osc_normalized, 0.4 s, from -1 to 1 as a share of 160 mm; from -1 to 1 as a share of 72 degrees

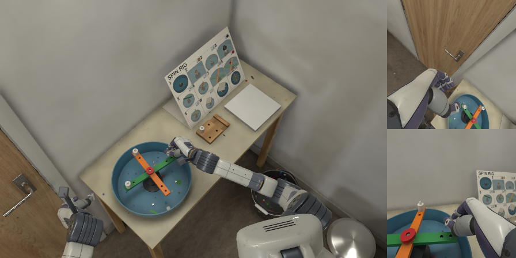R 634 -209 146, 49 36 -79, 81 -53 26, 0, tips 28 49 120, 18 45 122, 7 45 62, -10 43 55, -22 42 50. L 589 174 443, 38 -67 -64, -56 -72 42, 40, tips 15 -19 124, 21 -74 125, 4 -75 125, -12 -75 122, -28 -77 109. Camera 88 241 1470, 35 -39 -85, -74 -67 0

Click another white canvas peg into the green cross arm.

[0.005, 0.037, -0.023, -0.110, -0.081, -0.045, 1.00, 0.000, 0.000, 0.000, 0.000, 0.000, 0.000, 0.000, 0.000, 0.000, 0.000, 0.000, 0.000, 0.000, 0.000, 0.000, 0.000, 0.000, 0.000, 0.000, 0.000, 0.000, 0.16, 0.000, 0.000, 0.000, 0.000, 0.000, 0.000, 0.000, 0.000, 0.000, 0.000, 0.000, 0.000, 0.000, 0.000, 0.000]
